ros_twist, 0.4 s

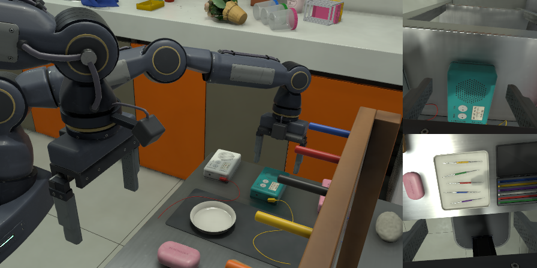R 442 55 1021, 0 0 -100, 0 -100 0, 110. L 538 584 810, 0 -21 -98, 100 0 0, 94. Camera 746 -259 1373, -39 78 -49, 89 46 1

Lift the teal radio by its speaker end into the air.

right_twist: {linear: {x: 0.000, y: 0.000, z: 0.000}, angular: {x: 0.00, y: 0.00, z: 0.00}}
right_gripper: {position: 0.110}
left_twist: {linear: {x: 0.002, y: -0.017, z: -0.082}, angular: {x: 0.00, y: 0.00, z: 0.00}}
left_gripper: {position: 0.082}
